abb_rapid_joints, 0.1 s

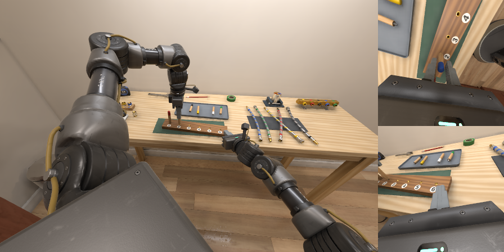R joints 60 -21 -80 49 -10 -14 -122, 593 353 33, 45 83 -33, 88 -47 0, 0. L joints 127 64 -137 89 -78 16 -112, 463 570 86, -1 0 -100, -67 -74 1, 23. Torso joints 650. Camera 103 64 535, 49 58 -65, 76 -64 0
T_ROB_R: MoveAbsJ [59.9,-20.9,-79.6,48.6,-9.6,-13.8,-122.2], vmax, fine, tool0;
T_ROB_R: g_MoveTo 0.0;
T_ROB_L: MoveAbsJ [127.1,63.9,-137.1,89.3,-77.7,16.0,-111.6], vmax, fine, tool0;
T_ROB_L: g_MoveTo 23.1;
Set_torso [649.8];

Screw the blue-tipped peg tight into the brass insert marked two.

T_ROB_R: MoveAbsJ [59.9,-21.2,-79.7,47.5,-10.4,-13.7,-122.1], vmax, fine, tool0;
T_ROB_L: MoveAbsJ [124.6,64.7,-132.9,88.4,-79.7,14.8,-84.1], vmax, fine, tool0;
